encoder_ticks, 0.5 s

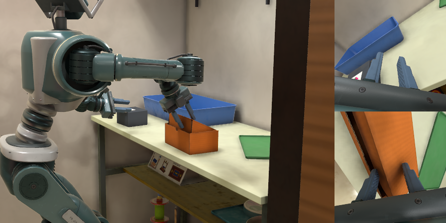R joints 87 17 -97 103 56 -81 0, 488 -1 853, 49 2 -87, 87 2 49, 46. L joints 16 89 -76 139 -56 -71 76, 371 340 862, 98 9 -15, -4 -69 -72, 28. Torso joints 319. Base. Camera -309 -1651 1231, 39 90 -18, 92 -40 0
3037,2243,939,3225,2684,1130,2046,46,2229,3060,1185,3632,1416,1242,2912,28,319,0,0,2048

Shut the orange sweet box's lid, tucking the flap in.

3019,2223,1002,3105,2884,1095,1903,56,2190,3207,1150,3589,1343,1259,2869,28,320,0,0,2048
